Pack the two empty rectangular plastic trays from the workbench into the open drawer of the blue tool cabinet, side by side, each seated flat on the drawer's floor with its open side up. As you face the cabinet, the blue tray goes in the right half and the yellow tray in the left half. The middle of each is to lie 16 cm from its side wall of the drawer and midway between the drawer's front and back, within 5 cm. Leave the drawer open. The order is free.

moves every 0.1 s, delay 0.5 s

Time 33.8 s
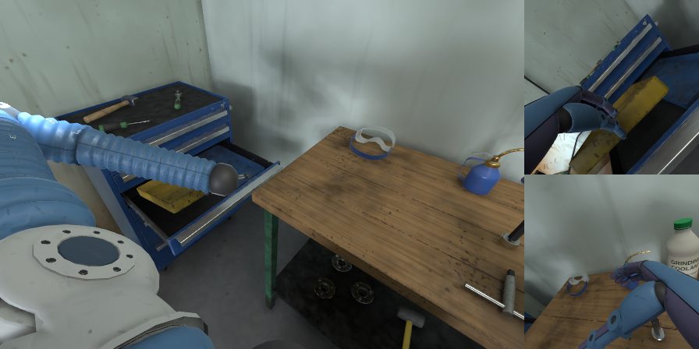C538 R644582358436545562572509569116t515473639i523611642m506611642r489611637e665614199 L445646412476593528559537428005t515468644i523448643m506449642r489449638e359556361 E541537

L490525508497497496500
L495529505495496495500
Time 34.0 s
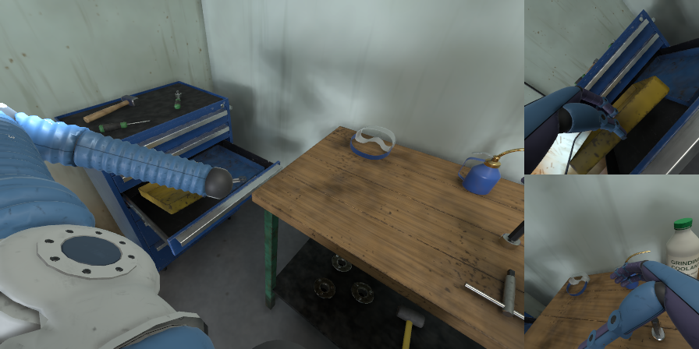C538 R644582358436545562572509569116t515473639i523611642m506611642r489611637e665614199 L440651416476593528557536427005t515468644i523448643m506449642r489448638e358556360 E541537

L498532502493496494500
L499532500493496493500
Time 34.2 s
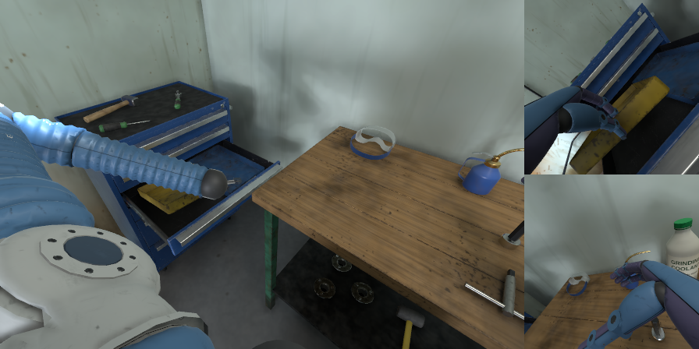C538 R644582358436545562572509569116t515473639i523611642m506611642r489611637e665614199 L436656419477594527558535426005t515468644i523448642m506449642r489449638e358555359 E541537

L498531500493496493500
L499529500494496494500
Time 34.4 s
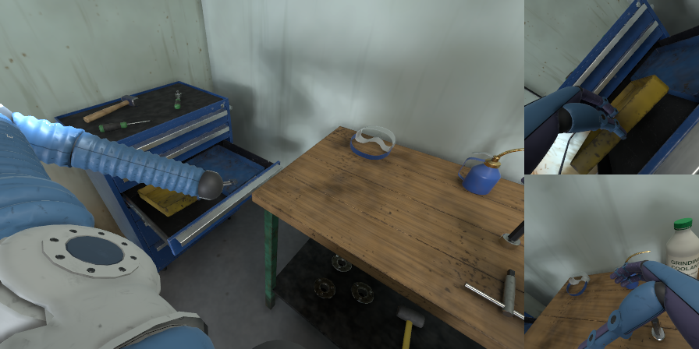C538 R644582358436545562572509569116t515473639i523611642m506611642r489611637e665614199 L434662421480595523560531426004t515468644i523449642m506449641r489449638e358555360 E541537

L499527500495496495500
L499523499495497495500
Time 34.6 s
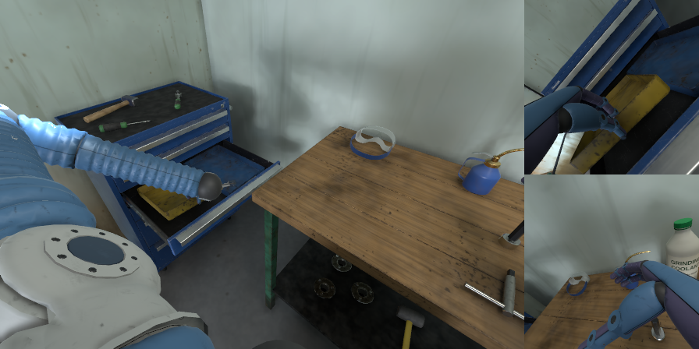C538 R644582358436545562572509569116t515473639i523611642m506611642r489611637e665614199 L434670422484597518564524427002t515467644i522450641m506450641r489450638e359557361 E541537

L500518499496498496500
L500512499497499497500
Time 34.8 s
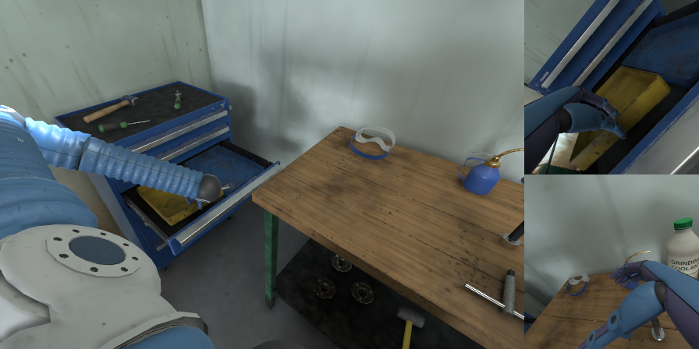C538 R644582358436545562572509569116t515473639i523611642m506611642r489611637e665614199 L434677422488599512567517428001t515467644i522451641m506450640r489450637e360559362 E541537

L500508499
L500504499499499498500
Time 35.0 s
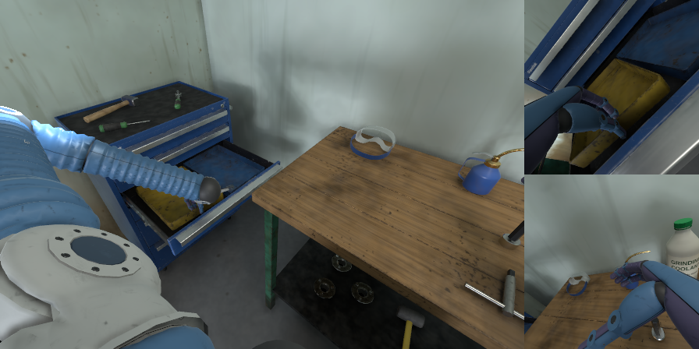C538 R644582358436545562572509569116t515473639i523611642m506611642r489611637e665614199 L434683422491599508569512429002t515466645i523450641m506449641r489449638e361561363 E541537

L500500499498499498500
hold
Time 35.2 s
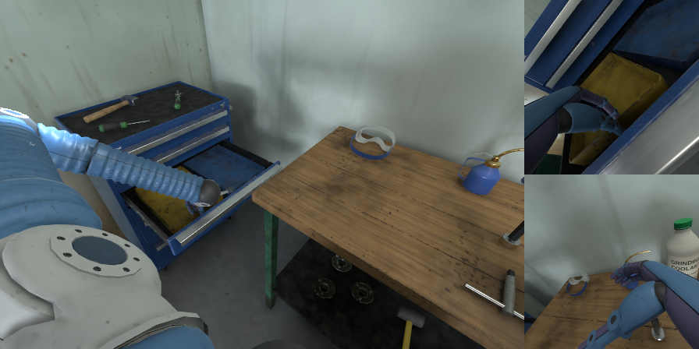C538 R644582358436545562572509569116t515473639i523611642m506611642r489611637e665614199 L434688421494600506571508430003t515467645i523449641m506449641r489449638e362563364 E541537

hold
L500499499499500498500t501485498i498511495m500505497r500504498
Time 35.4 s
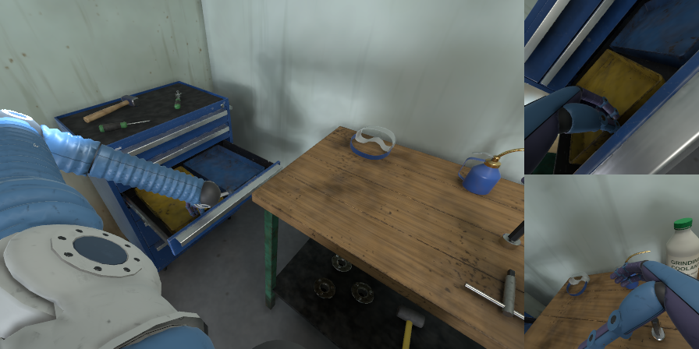C538 R644582358436545562572509569116t515473639i523611642m506611642r489611637e665614199 L434690421495600505571507430004t515467645i523449642m506448641r489448638e363564364 E541537

Lt500495499i499504498m500502499r500501499
Lt500501500i500499500m500499500r500499500
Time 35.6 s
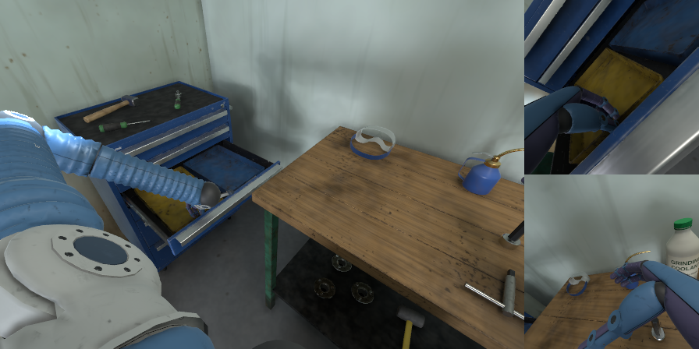C538 R644582358436545562572509569116t515473639i523611642m506611642r489611637e665614199 L434690421495600504571506430004t515467645i523449642m506448641r489448638e363564364 E541537

hold
Lm500499500r500499500
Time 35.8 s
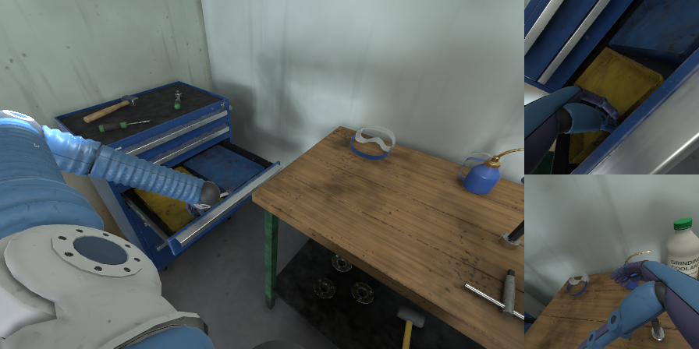C538 R644582358436545562572509569116t515473639i523611642m506611642r489611637e665614199 L434690422496600503571506430004t515468645i523449642m506448641r489448638e363564364 E541537

Lt500499501i500499500r500499500
L500498499t500501501i500498500m500498500r500498500
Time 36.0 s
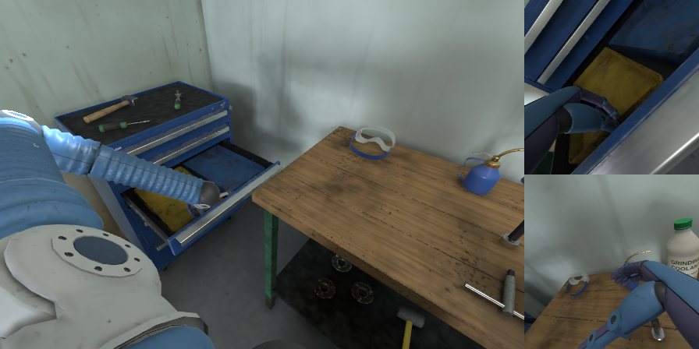C538 R644582358436545562572509569116t515473639i523611642m506611642r489611637e665614199 L434690422496600503571505430006t515469645i523448642m506448641r489448638e362563364 E541537

L500494499r500498500
L500488499t500502500
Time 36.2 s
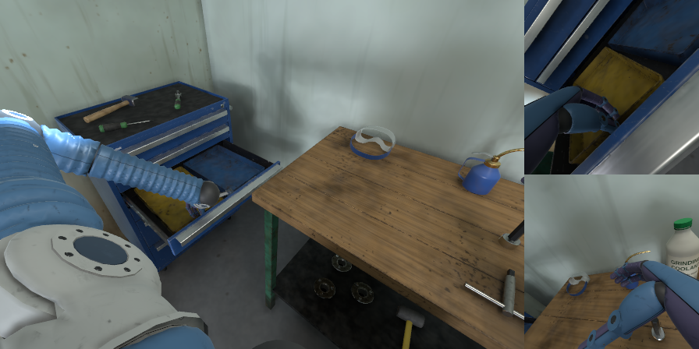C538 R644582358436545562572509569116t515473639i523611642m506611642r489611637e665614199 L434690422497600503571504430009t515471645i523447642m506446641r489447638e362563364 E541537

L500479499t500501499i500498500m500499500r500498500
L500471498t500502499m500499500r500497499
L502462498501501500500m500498501
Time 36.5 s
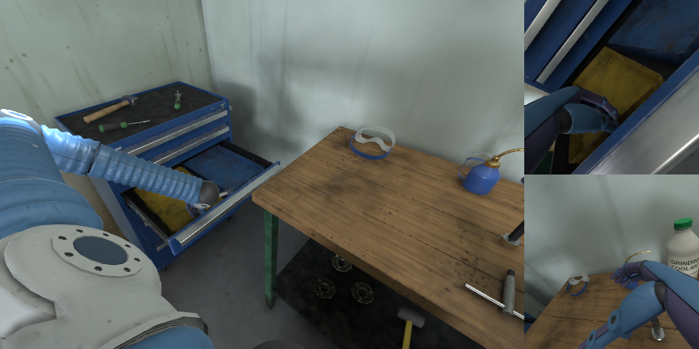C538 R644582358436545562572509569116t515473639i523611642m506611642r489611637e665614199 L434691421497600503571504430009t515470646i523446642m506446641r489446638e362563364 E541537

L504455497502501501500t500502499
L510452495503503503500
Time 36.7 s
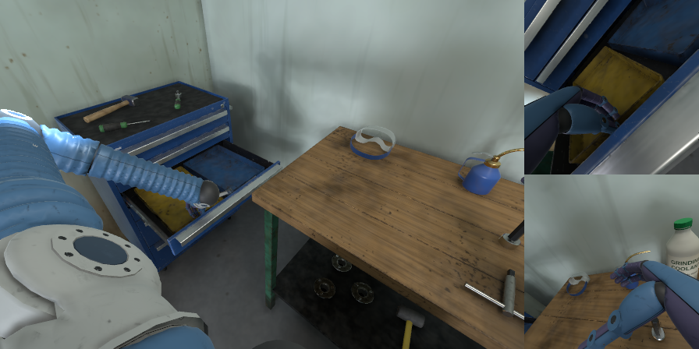C538 R644582358436545562572509569116t515473639i523611642m506611642r489611637e665614199 L434689421497600503571504430012t514471646i523445642m506445641r489445638e362562364 E541537

L514452493504505504500e494493494
L520452491506507505500e497499497
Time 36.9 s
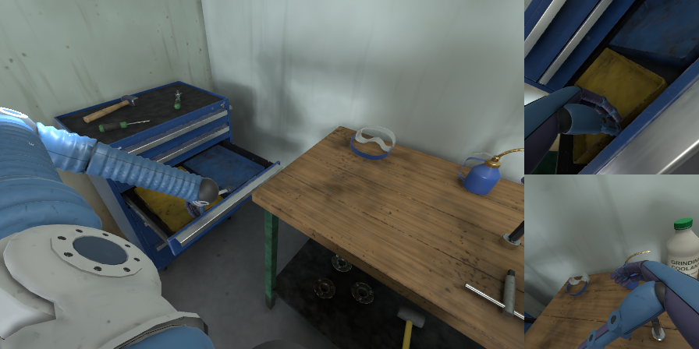C538 R644582358436545562572509569116t515473639i523611642m506611642r489611637e665614199 L434685421497600503571504430013t514472645i523444642m506444641r489444638e360559362 E541537

L524453488508508506500t500502500i500498500m500498500r501499500
L528454487509509507500t500505500i500494500m500495500r501495500
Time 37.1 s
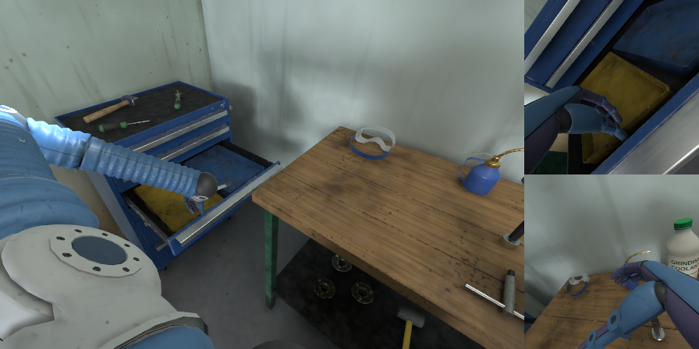C538 R644582358436545562572509569116t515473639i523611642m506611642r489611637e665614199 L434677421497600504571504429015t514473645i523443642m506443642r489442637e358555360 E541537

L529458487509510508500t500502500i500498500m500499500r500499500
L526464488509509507500t500504500i500497500m500497500r500497500
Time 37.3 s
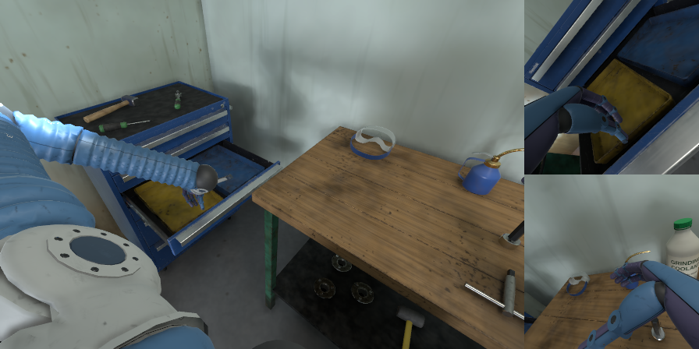C538 R644582358436545562572509569116t515473639i523611642m506611642r489611637e665614199 L437667420495600506569508428017t514475644i523443642m506442642r489441637e357553359 E541537

L520470490507507505500t500506500i500495500m500495500r500495500
L514479493505505504500t500510500i500491500m500491500r500491500
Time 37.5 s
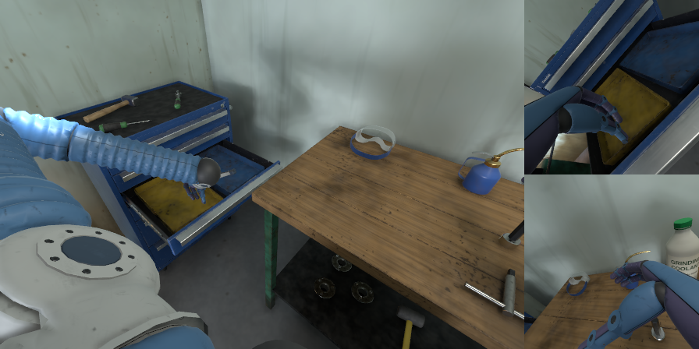C538 R644582358436545562572509569116t515473639i523611642m506611642r489611637e665614199 L441657419492599511565514425017t514474644i523443642m506442642r489441637e356552358 E541537

L509486495503503503500t501511500i500489501m500489500r500489500
L505492497t501511499i500489500m500489500r500489500
